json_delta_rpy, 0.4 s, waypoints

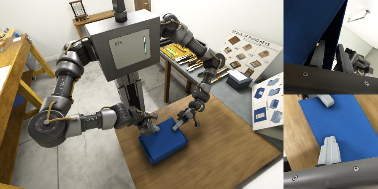R 434 -34 961, 15 55 -82, 97 -26 0, 0. L 464 62 922, 23 -97 -11, 37 -2 93, 24. Base. Camera 752 -210 1632, -64 24 -73, 44 89 -10

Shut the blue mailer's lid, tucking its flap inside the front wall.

{"right": {"position": {"x": -0.7, "y": 0.6, "z": -0.9}, "rotation": {"roll": -0.1, "pitch": 0.0, "yaw": 0.0}}, "left": {"position": {"x": 1.0, "y": 69.3, "z": 3.4}, "rotation": {"roll": -1.2, "pitch": 1.0, "yaw": 0.4}}, "base": {"forward": -0.1, "left": 0.0, "turn_left": 0.0}}
